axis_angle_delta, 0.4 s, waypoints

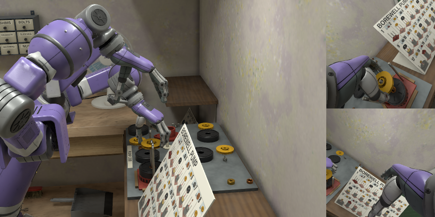R 378 -243 393, 0 0 -100, 100 0 0, 96, tips 15 -12 123, 21 106 124, 4 106 125, -13 107 122. L 419 16 155, 0 1 -100, -91 42 0, 63, tips 15 -8 124, 24 -86 125, 7 -86 125, -10 -43 56. Base. Camera 344 -1233 707, 9 94 -33, 99 -10 -3

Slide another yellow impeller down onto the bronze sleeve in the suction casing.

right position: 0.0 -0.1 -0.1
left position: 0.0 0.0 -0.4; rotation: 0.08 0.19 0.98 0.7; gripper: 6.6; thumb: 0.0 0.1 0.0; index: 0.0 -0.2 0.0; middle: 0.0 -0.2 0.0; ring: 0.0 0.1 0.1
base: 0.0 0.0 0.0
